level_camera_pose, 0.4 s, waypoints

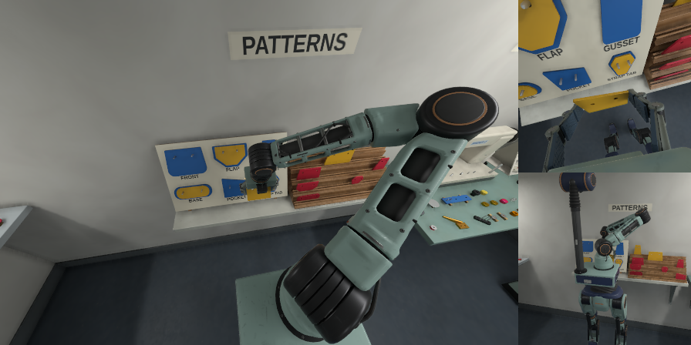R -2 563 418, -3 93 36, 99 -3 16, 98. Base. Head -10 48. Camera 772, 0 74 67, 100 0 0
R499641354497593536599497516098 B500500500 E500500

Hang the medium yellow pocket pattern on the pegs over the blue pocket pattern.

R478651357496594534599498516086
